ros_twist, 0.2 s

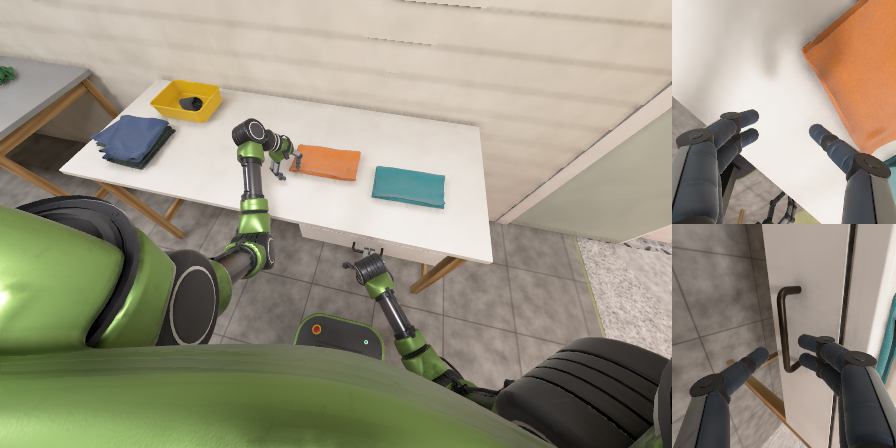R 426 -36 738, 72 0 -70, 70 0 72, 32, tips 0 -25 146, 12 24 147, -12 24 147. L 643 326 916, 8 -7 -99, 76 -64 10, 55, tips 0 37 146, 12 -35 146, -12 -35 146. Base. Camera 97 16 1583, 47 11 -88, 22 -97 0

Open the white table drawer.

right_twist: {linear: {x: 0.018, y: -0.003, z: -0.019}, angular: {x: 0.00, y: 0.00, z: 0.00}}
right_gripper: {position: 0.032}
right_thumb: {thumb_x: 0.000, thumb_y: 0.000, thumb_z: 0.000}
right_index: {index_x: 0.000, index_y: 0.000, index_z: 0.000}
right_middle: {middle_x: 0.000, middle_y: 0.000, middle_z: 0.000}
left_twist: {linear: {x: 0.000, y: 0.000, z: 0.000}, angular: {x: 0.00, y: 0.00, z: 0.00}}
left_gripper: {position: 0.055}
left_thumb: {thumb_x: 0.000, thumb_y: 0.000, thumb_z: 0.000}
left_index: {index_x: 0.000, index_y: 0.000, index_z: 0.000}
left_middle: {middle_x: 0.000, middle_y: 0.000, middle_z: 0.000}
cmd_vel: {linear: {x: 0.000, y: 0.000}, angular: {z: 0.00}}
